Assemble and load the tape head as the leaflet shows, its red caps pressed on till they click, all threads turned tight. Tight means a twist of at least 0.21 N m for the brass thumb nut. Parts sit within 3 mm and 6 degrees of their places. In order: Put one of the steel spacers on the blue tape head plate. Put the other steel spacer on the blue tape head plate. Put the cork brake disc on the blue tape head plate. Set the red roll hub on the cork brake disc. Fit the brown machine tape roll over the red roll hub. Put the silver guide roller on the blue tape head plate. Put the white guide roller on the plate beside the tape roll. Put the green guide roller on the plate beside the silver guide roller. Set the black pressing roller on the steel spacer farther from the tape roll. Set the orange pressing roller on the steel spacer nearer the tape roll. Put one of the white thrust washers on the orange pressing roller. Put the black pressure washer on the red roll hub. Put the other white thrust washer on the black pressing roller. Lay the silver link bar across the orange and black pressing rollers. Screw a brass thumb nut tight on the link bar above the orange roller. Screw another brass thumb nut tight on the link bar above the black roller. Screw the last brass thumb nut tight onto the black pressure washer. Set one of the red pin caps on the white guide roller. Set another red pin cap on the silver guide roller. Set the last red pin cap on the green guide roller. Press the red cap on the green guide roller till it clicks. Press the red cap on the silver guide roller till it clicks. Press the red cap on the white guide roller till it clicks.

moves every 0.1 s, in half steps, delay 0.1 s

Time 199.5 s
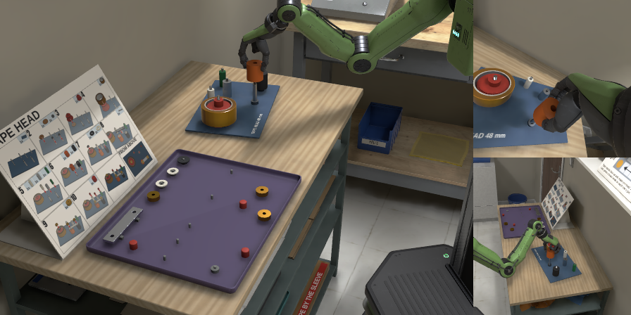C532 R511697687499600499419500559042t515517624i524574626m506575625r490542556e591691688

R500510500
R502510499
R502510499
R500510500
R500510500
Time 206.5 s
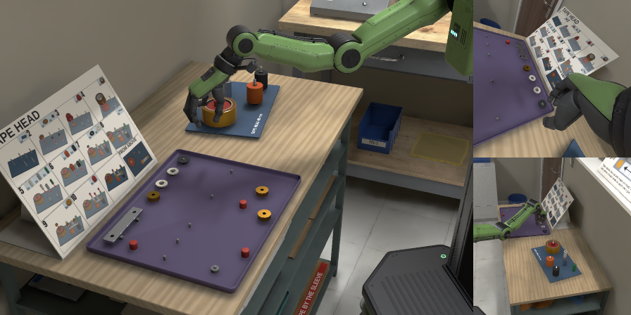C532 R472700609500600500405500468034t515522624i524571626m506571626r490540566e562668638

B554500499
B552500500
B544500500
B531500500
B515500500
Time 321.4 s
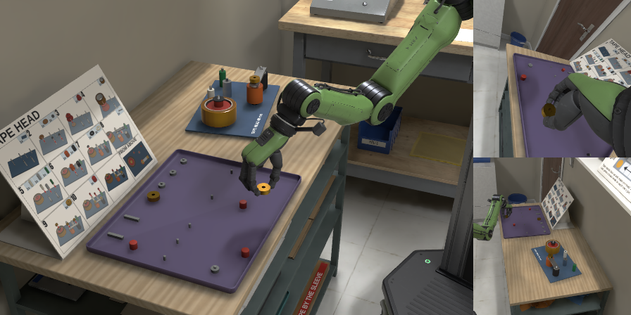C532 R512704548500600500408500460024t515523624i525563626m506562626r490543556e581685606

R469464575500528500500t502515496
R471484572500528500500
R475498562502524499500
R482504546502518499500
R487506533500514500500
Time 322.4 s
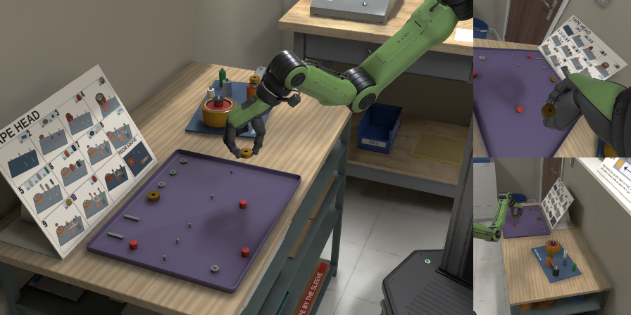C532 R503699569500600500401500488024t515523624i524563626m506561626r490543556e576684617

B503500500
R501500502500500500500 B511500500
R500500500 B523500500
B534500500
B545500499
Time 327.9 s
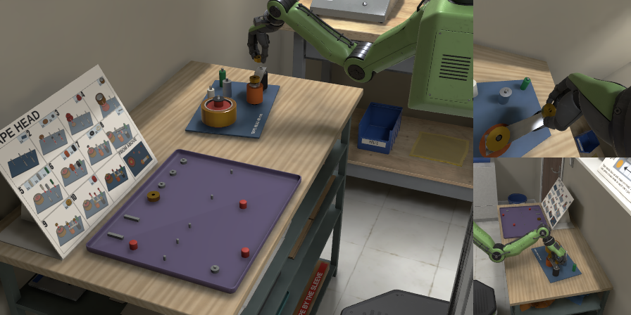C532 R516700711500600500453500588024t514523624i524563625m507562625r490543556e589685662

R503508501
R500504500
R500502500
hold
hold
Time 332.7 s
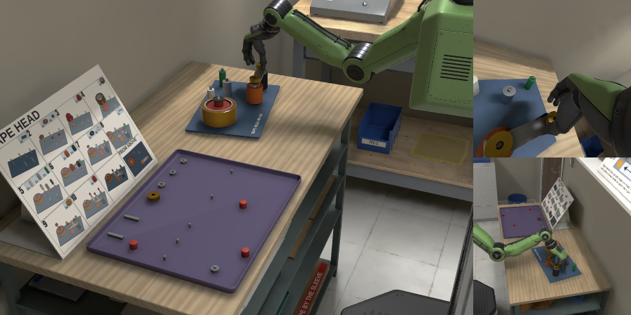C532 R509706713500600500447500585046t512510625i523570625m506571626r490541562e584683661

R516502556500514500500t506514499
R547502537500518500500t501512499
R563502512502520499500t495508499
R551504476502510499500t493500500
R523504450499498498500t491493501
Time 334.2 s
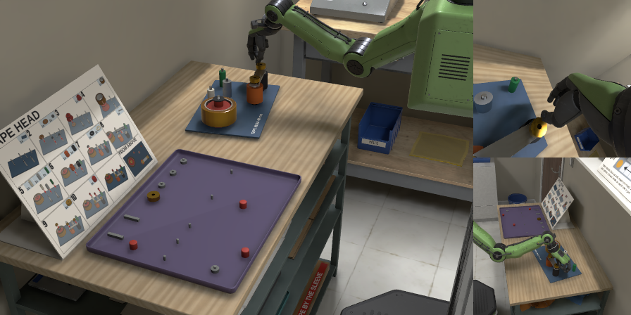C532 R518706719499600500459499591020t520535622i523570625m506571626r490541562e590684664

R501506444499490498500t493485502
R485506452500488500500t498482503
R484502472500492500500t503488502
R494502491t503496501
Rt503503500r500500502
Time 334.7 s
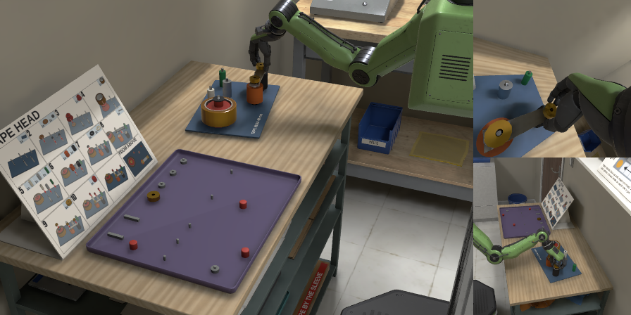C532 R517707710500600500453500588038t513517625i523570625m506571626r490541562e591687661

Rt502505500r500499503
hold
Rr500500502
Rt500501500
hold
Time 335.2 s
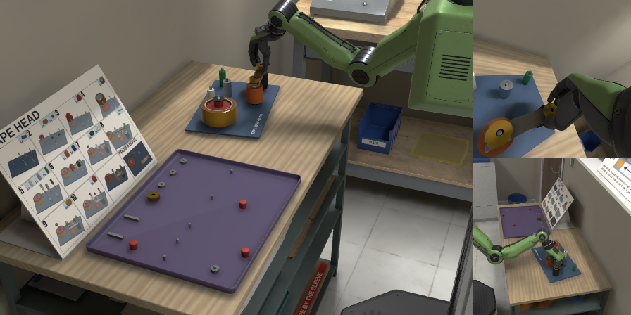C532 R517707710500600500453500588033t515522625i523570625m506571626r490540566e591687661

hold
hold
R494498500500498500500
R487496501500496500500
R478498500500492500500
R470500501500490500500
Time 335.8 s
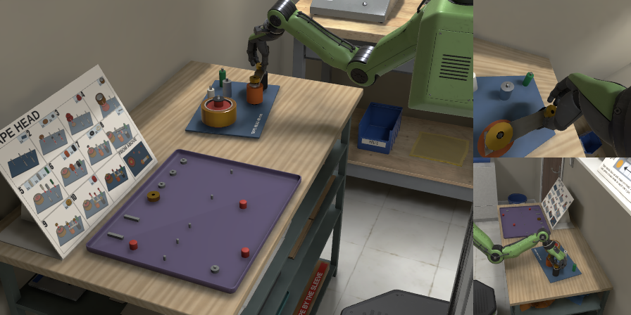C532 R514706710500600500450500587035t514520625i523570625m506571626r490540566e589686660

R464500517500492500500t501503500
R468500532
R491500547501506502500t499504499
R521500552501514502500t498504499
R548500535500520500500
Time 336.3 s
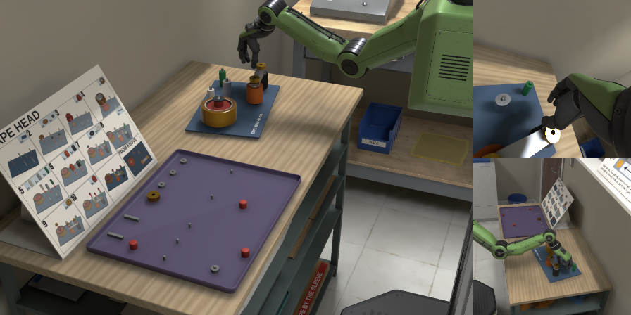C532 R510706719500600500451500587030t519525624i523570625m506571626r490540566e584680663

R561502506500520500500t495499500
R547504473
R522504448499498498500t497493501
R497502454499490498500t500492501
R480500471500488500500t502492501
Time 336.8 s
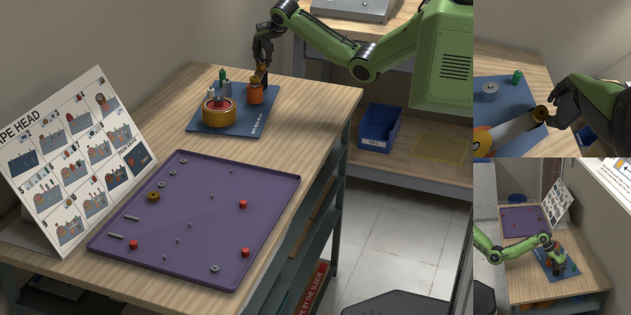C532 R518706713500600500455500589033t510522624i523570625m506571626r490540566e591686662

R468500485500488500500t504495501
R464500491500488500500t506499501
R463498500501490502500t507503501
R470500506501492502500t507507500
R494500491500496500500t504509499
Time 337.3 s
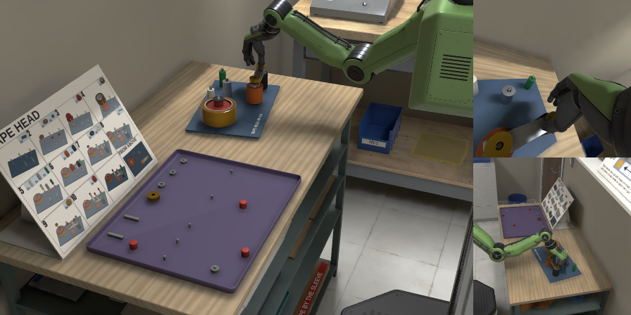C532 R510706712500600500447500585037t517518625i523570625m506571626r490540566e586684660

R522500474500502500500t501508499
R551500488500514500500t499504499
R563498518500524500500t497501500
R534500536500518500500t497499500
R496500534
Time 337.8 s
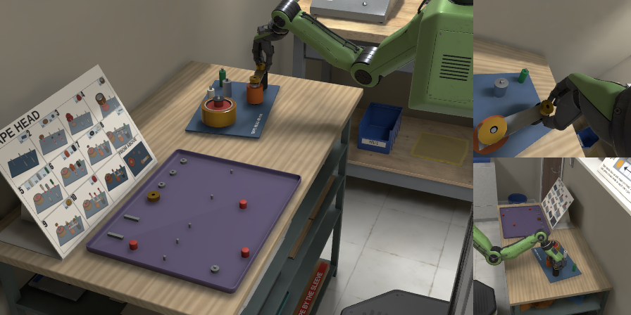C532 R521706713500600500458500591032t515524624i524571625m506571626r490540566e593687662

R477500507500494500500
R475500480500488500500
R471498477500486500500t504503500
R464498486500486500500t507504500
R461500500501490502500t508507500
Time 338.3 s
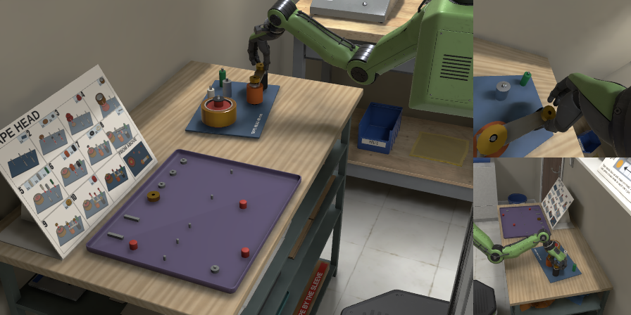C532 R514706712501600500450500587040t511516625i524571625m506571626r490540566e588686661

R469500508501494502500t507510500
R494500491t504512499
R522500474500500500500t501509499
R549500489500514500500t499503499
R561498519500524500500t497497500
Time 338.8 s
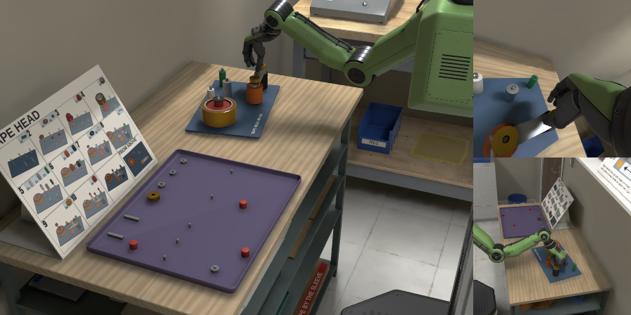C532 R516706709500600500451500587029t519527624i524571625m506571626r490540566e590687660

R536500535500518500500t496496500
R497500536
R477500507500494500500
R475500480499488498500
R469498476503478497500
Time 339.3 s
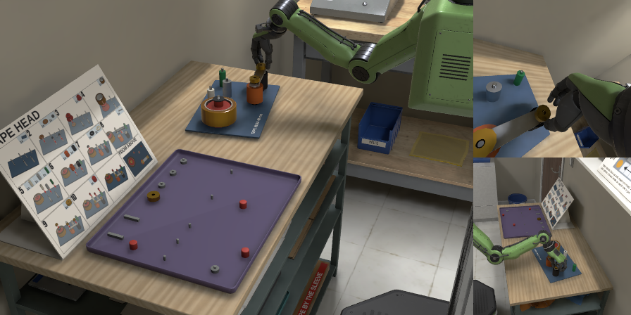C532 R517707713501600500453501588037t510519624i524571625m506571626r490540566e590686662

R461498483506472493500t507504500
R457500495505470491500t508507500
R463500504507472491500t507511500
R487500488508476493500t504513499
R513500467508478493500t500510499
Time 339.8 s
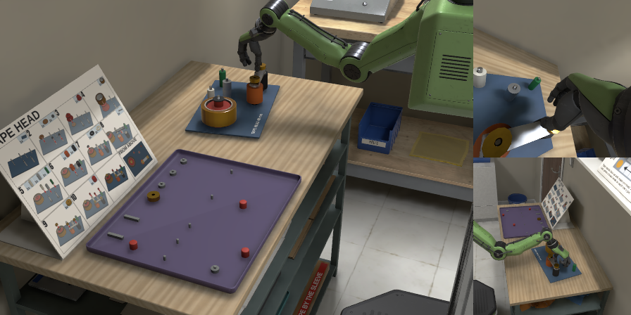C532 R510707710508599507433500574030t519526624i524571625m506571626r490540566e585684659

R525500471510482492500t498502499
R525500492509486490500t497497500
R522502511509490490500t497495500
R517502517508494493500
R511500511505496496500
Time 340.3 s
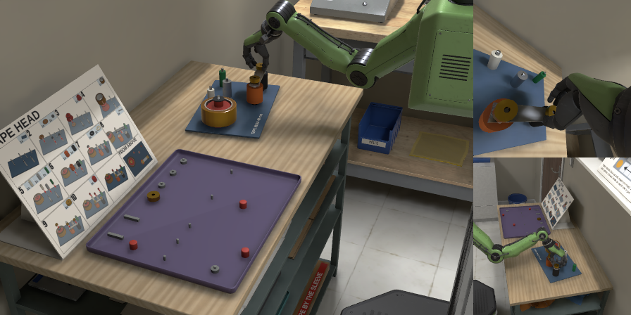C532 R516707710514598516426500567033t516523624i524571625m506571626r490540566e590688659

hold
Rt499500500
hold
hold
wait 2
Rt500505500i500495500m500494500
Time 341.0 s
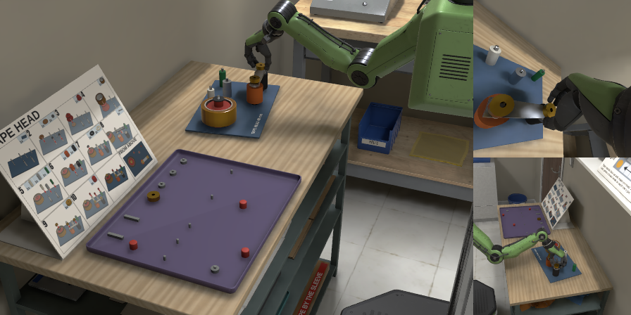C532 R517707710515598517425500566033t515522624i524570625m506571626r490540566e590688659

hold
Rt500499500i500495500m500494500
Rt500499500i500495500m500494500
Rt501511498i499495499m500495498r500500499
Rt502524494i499491497m500491496r500500497
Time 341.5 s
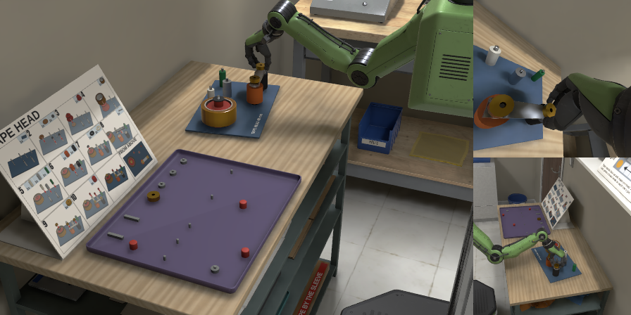C532 R516706710514598517425500566027t515523624i524565626m506564626r490541566e590688659

Rt503533489i498487495m500488493
Rt504531489m500487494r500500497
Rt504531489i498485495m499485493r500500497
Rt504530489m499485494
Rr500500497
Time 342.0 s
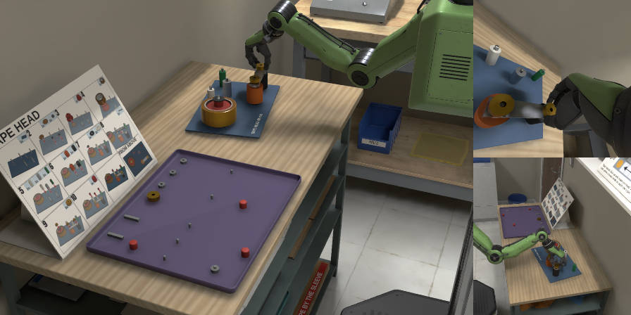C532 R517707710515598517425500566024t514526624i524565625m506564625r490541561e590688659

hold
Rr500501497
R500500500497506503500
R501500502492520507500
R501500502487528511500t505530489r500501498
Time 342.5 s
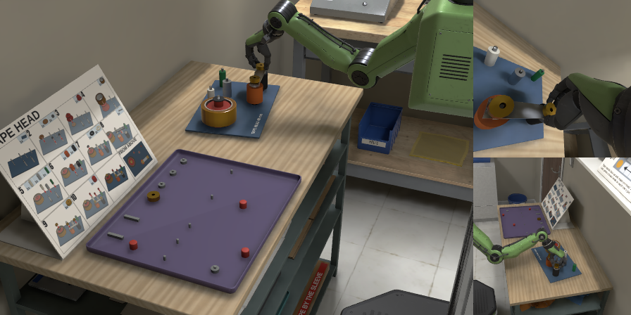C532 R517707710512599511431500573024t514526624i524565625m506564625r490542557e590688660

R503500501486530514500
R503500501489532515500
R503500501490532517500
R503500501490532517500
R503500501490530517500t507530489r500501500
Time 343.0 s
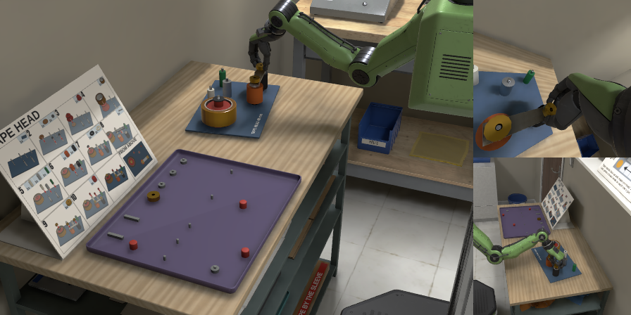C532 R517707710498600499455500589023t512526624i524564625m506565625r490542556e591688661

R503500501493524514500
hold
Rt509531489
hold
R499500498
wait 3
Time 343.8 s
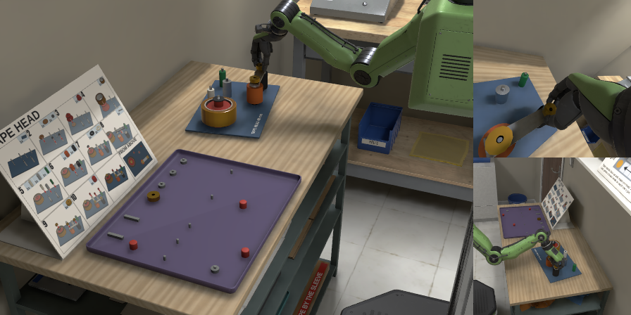C532 R517707710494600498462500592023t514526624i524564625m506564625r490543556e592688661

R500500500497514510500
R502500499494526517500
R504502499494530522500
R506502500493530524500
R506502498495528526500t509530489
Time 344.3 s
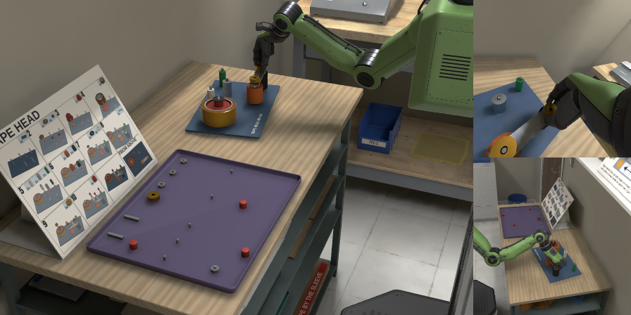C532 R517706710475597496483500599023t513527624i525564625m507565625r490543556e596690661

R506502498497524525500
R504502499498516516500
hold
hold
Rt511530489i497485495m498483493
hold
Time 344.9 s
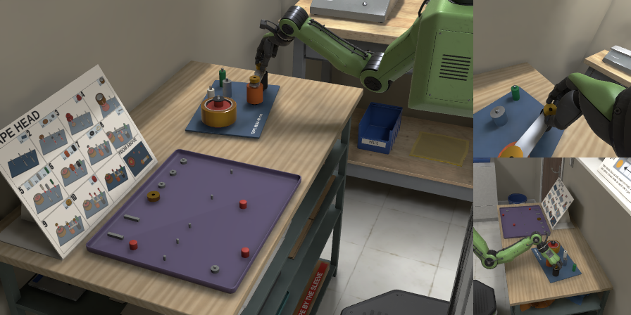C532 R517706710466594498491499600023t513527624i525564625m505565625r490543556e599692661

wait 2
R502504499t506516496i498493498m500491497
Rt499500500i499500500m501500500
Rt500499500i500501500m500502500
R500502500499500498500t500497500i500502500m500503500
R497500499503490492500t500497500i500503500m500504500
R496500500507478484500t501494500i500506499m500506500r500499502
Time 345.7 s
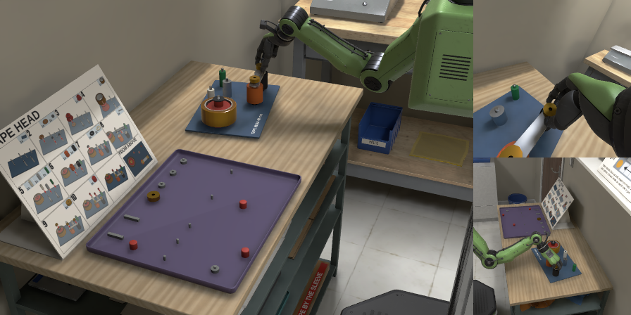C532 R518707710468595498489499599029t513524624i525568626m505569625r490543556e599692661

R495500498510474481500t501495500i499506499m500504500r500499505
R495500498509472479500t501496500i499503500r500499505
R496500500511472478500t501498500m501500500r500499505
R496500500512472480500t501499500r500499505
R496500500510472481500r500499504
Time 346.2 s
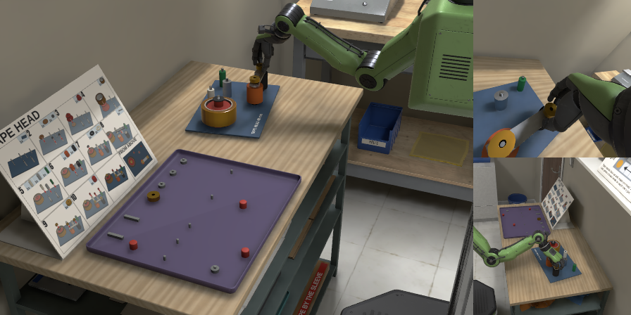C532 R517707710487599501463495593038t516520624i524572626m506573625r490541563e595690660

R496500500510472481500t499500500r500499503
R497500499510472481500t499501500
R497500499510470481500
R497498497510470481500
R497498497510472481500t500501500
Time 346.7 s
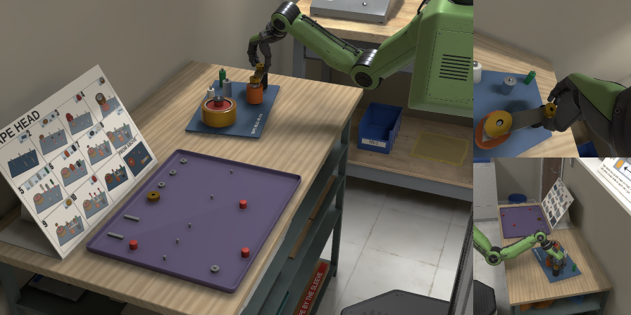C532 R517707710505600509439496579037t515520624i524572626m506572625r490540566e592689660

R497500497510472481500
R497500499508474482500
R497500499506484489500
R500500500503494497500
R500500500
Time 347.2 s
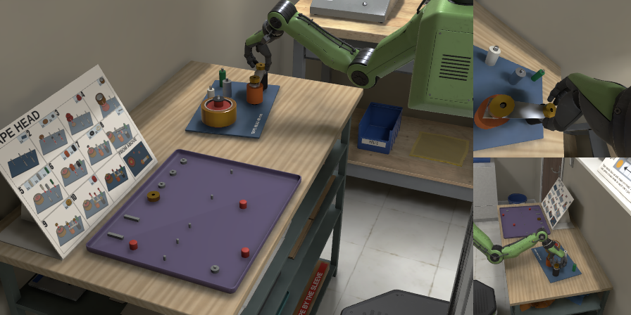C532 R517707710514598517425500566036t515521624i524572626m506572625r490540566e590688659

hold
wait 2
Rt500504500i500494500m500495500
hold
Rt500504500i500494500m500495500
Rt500499500i500494500m500495500
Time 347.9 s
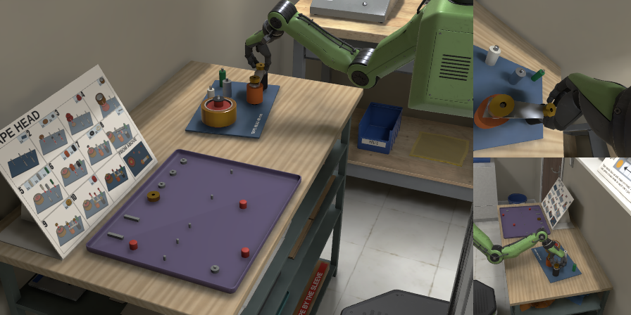C532 R517707710514598517425500567028t515524624i524566626m506568625r490540566e590688659

Ri500494500m500495500
Rt500501500i499498500m500499500
Rt501512498i498494498m500495498r500500499
Rt502524494i498489496m499490496r500500497
Rt502530490i498484494m499486494
Rr500500497
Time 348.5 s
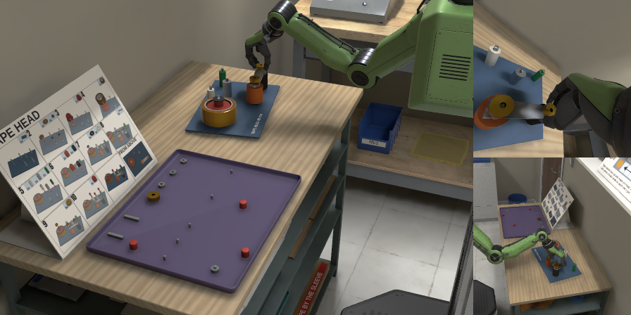C532 R517707710514598517425500567024t516525624i524564626m506564625r490540564e590688659

Rt502529490i497483494m500485494r500500497
Rm500486494
Rr500500497
hold
Rr500501497
R502500499496506501500
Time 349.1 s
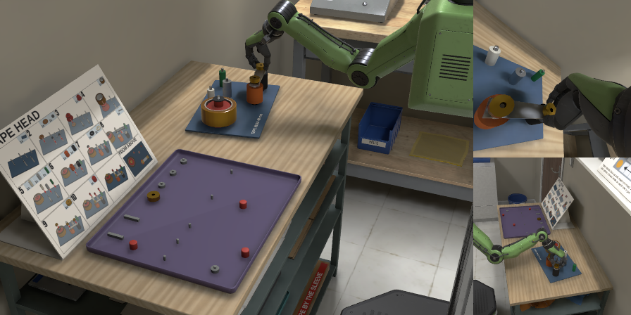C532 R517707710514598516425500567023t515526624i524564626m506564625r490541558e590688659

R503500501490518508500
R503500503488528513500r500501499
R503500503486532514500
R503500503487532516500
R505500502489532515500t506529490r499501499
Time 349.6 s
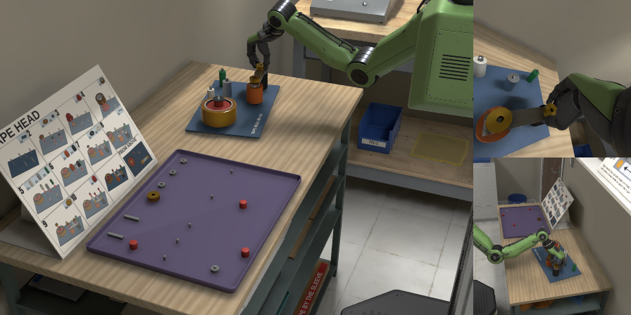C532 R516707710506600504443500582023t511526624i524562625m507564625r490542557e590687660

R505500502492524512500t508530490
R505500502496512506500
Rt510530490m499485494
hold
hold
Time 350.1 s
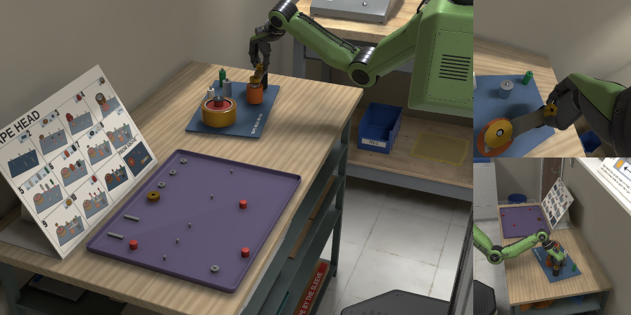C532 R517707710500600500452500588023t511526624i524563625m507565625r489543556e591688661

Rt511530489
hold
hold
R504500500497514508500
R504500500493526516500
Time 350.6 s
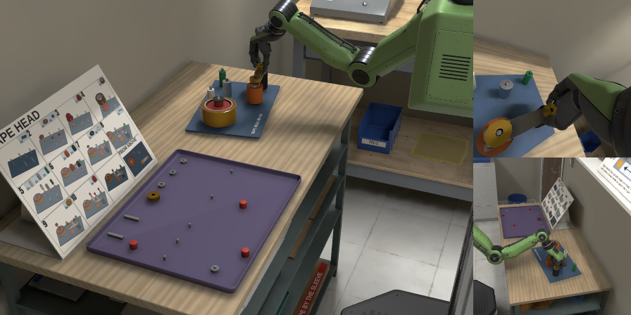C532 R517707710498600499455500589023t512526624i524563626m507565625r489543556e591688661

R507500502492530518500
R507500502492530518500t511530489
R506500500494530522500
R506500500494528522500
R506500500497518514500
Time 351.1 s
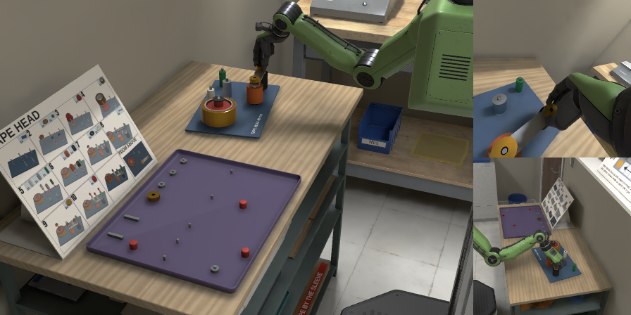C532 R517707710478598496480500598023t511526624i524563626m507565625r489543556e595690661

R504502500498508505500t514530489m498483493
hold
hold
Rt516530489i497483494
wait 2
R504502499498512512500
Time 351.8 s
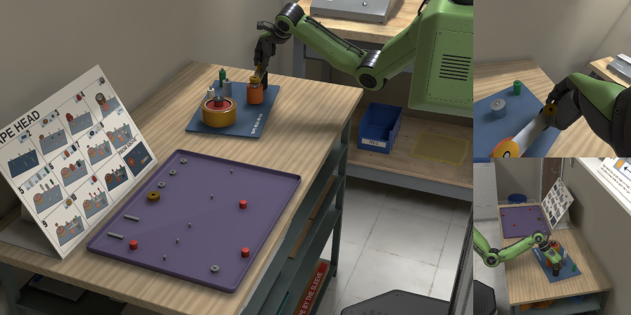C532 R517707710475597496483500599023t512526624i526563626m506565625r489543556e596690661

R506502498495520521500
R504502499496516517500t516531488i495482493
hold
hold
Rt517531488m499485494
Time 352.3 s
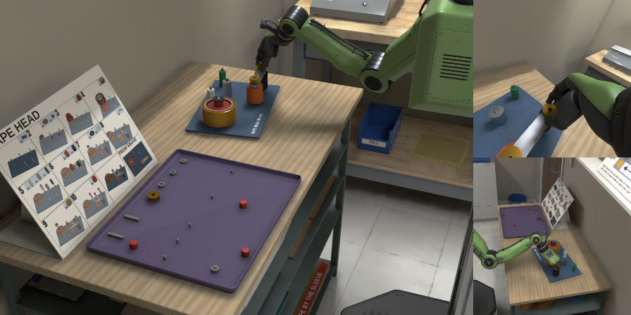C532 R518706710466594498492499600023t513526624i524564626m506565625r489543556e599692661

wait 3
Rt509516496i498490497m500492497
R497504499t499500500i500499500m500499500
Rt499499500i500501500m500501500
R497502499499500498500t500498500i500503500m500503500
R497500499503490492500t501497500i500504500m500504500
R495500498507480484500t502494500i500509499m500507500r500499502
R493500498507476480500t502494500i499506499r501498506
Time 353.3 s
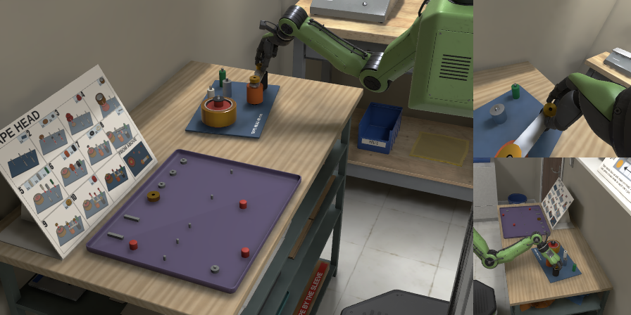C532 R517707710474596497482498598036t513521624i524572626m506572625r489542557e598692661

R496500500507474480500t502496500i499503499m500502500r501497507
R496500500508474482500t502500500r500498506
R496498500508474482500i500499500r500500504
R496498500507474480500t500502500r500500503
R497500499507474480500
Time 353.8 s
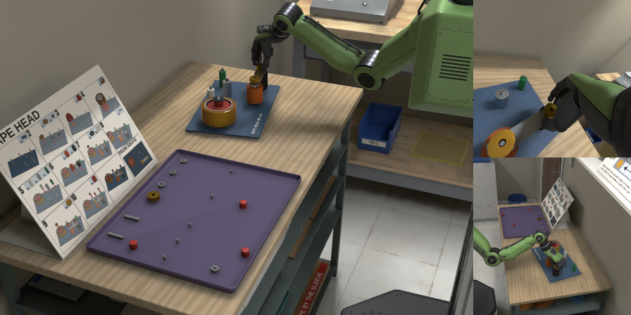C532 R517707710492600500459497591037t515520624i524573625m506572625r490540565e594689660

R497500499508474482500r500500501
R495500498508474482500t500501500
R495498498508472482500
R497498499506474483500
R499500498504484488500
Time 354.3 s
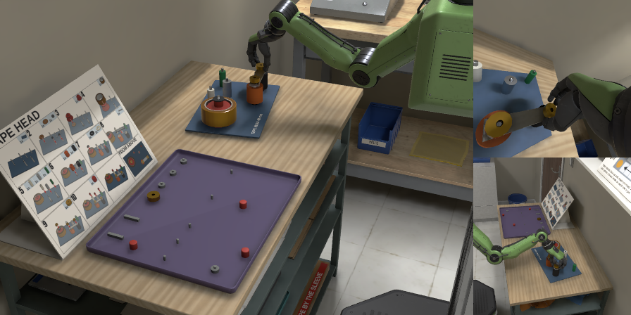C532 R517707710507600506439499580036t515521624i524572625m506572625r490540566e590688660

hold
R500500500
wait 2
Rt500504500i500495500m500495500
hold
Rt500504500i500495500m500495500
